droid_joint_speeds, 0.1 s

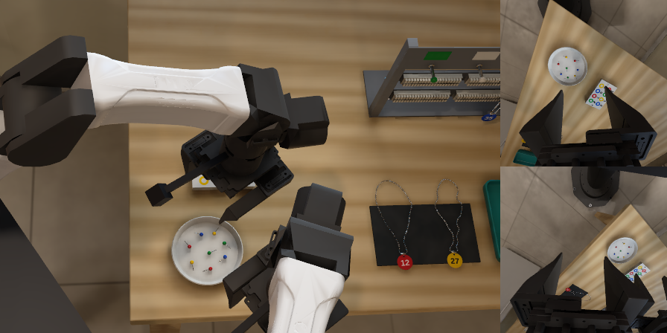R joints 36 26 83 71 90 35, 327 -72 170, 0 -1 -100, -2 100 -1, 75. L joints 26 39 74 70 90 27, 395 117 124, -5 3 -100, -3 100 3, 75. Camera 123 -159 1160, 31 25 -92, 79 -60 11

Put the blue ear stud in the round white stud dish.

done
